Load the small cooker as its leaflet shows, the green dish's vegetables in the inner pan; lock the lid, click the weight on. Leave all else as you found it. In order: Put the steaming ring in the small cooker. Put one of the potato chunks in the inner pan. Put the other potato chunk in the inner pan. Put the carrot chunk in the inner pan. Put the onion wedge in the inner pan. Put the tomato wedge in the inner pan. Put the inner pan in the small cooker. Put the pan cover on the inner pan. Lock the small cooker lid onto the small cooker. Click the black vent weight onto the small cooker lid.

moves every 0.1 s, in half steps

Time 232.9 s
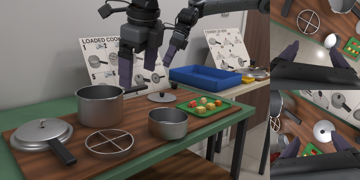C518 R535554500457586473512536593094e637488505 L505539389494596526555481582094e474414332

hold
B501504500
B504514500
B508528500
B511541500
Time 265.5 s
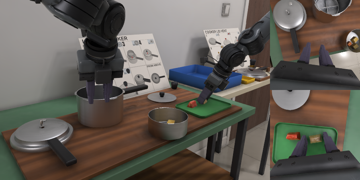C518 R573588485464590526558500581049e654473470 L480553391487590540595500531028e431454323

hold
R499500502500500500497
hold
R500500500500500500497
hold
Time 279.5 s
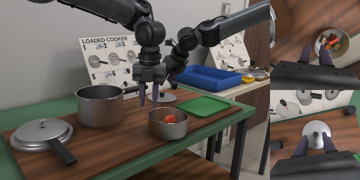C518 R534572495470587540580500560044e634491467 L514572425500600500598500482028e452482389

L501538498
L502534501
L500528500500500500472
L500518500
hold
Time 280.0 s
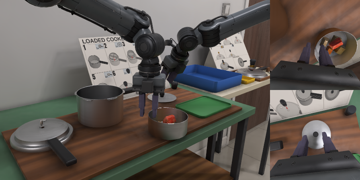C518 R534572495470587540580500560044e634491467 L514580425500600500598500482028e454484388

hold
hold
hold
hold
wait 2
L498468499500496500500
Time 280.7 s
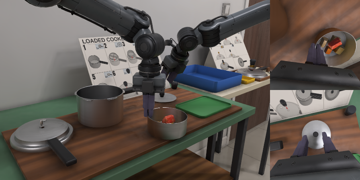C518 R534572495470587540580500560044e634491467 L514580425500600500598500482004e453484388

L494432499500492500500
L482410507500484500500e469458526
L468404512500476500500e455428548
L446410518500472500500e443410545
L427424518498472499500e437400529
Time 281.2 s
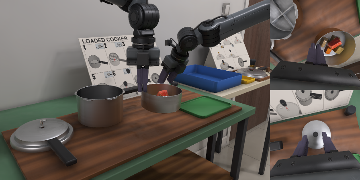C518 R534572495470587540580500560044e634490467 L507557427500600501600500499004e443470395

L412444522498472499500e435394513
L405460528500470500500e443402497
L400474528500472500500e450428474
L398486529499472497500e459456458
L396498529501472498500
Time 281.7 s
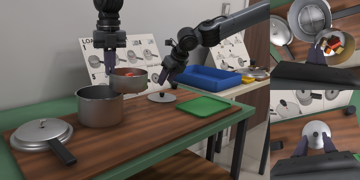C518 R534572495470587540580500560044e634490467 L480548434500600500597500526004e429449391

L398504527502474501500
L415510524500478500500
L437512520500482500500
L465506511
hold
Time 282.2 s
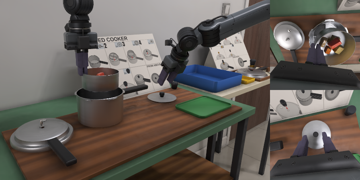C518 R534572495470587540580500560044e634490467 L460550439500600500590500543004e425447385

hold
L502500501501498498500
hold
L500502500
L501522498
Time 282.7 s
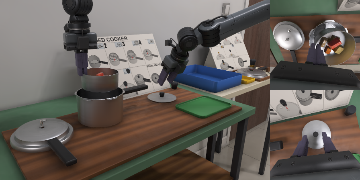C518 R534572495470587540580500560044e634490467 L460551440500600500590500544004e425447384

L501546498
L501564498
L500568500
L500564500
L500556500
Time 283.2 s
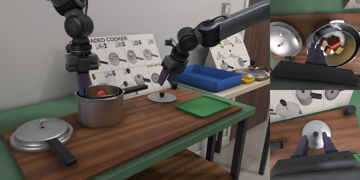C518 R534572495470587540580500560044e634490467 L460567439500600500590500544004e430456386

L498542499
L500526500502500501510
L501512503502500501508
L504504502
hold
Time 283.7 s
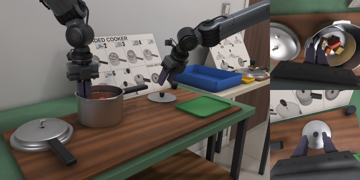C518 R534572495470587540580500560044e634490467 L461574440500600500590500544014e432459387

hold
hold
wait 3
R496522505 L500468500
R493544510 L500436496500500500540e477462492
R491548511 L491420485507496503540
